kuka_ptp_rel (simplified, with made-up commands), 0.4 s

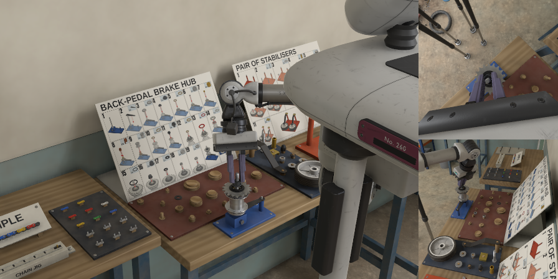R joints 61 94 -90 113 -62 94 -101, 605 11 144, -39 18 -90, 43 90 0, 16. Torso joints 658. Camera -442 791 948, 74 -49 -47, -55 -84 1

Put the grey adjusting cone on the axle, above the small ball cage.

PTP_REL {A1 -0.04, A2 -0.39, A3 -0.70, A4 0.07, A5 -0.88, A6 -0.43, A7 -0.14}
GRIP(26.2)
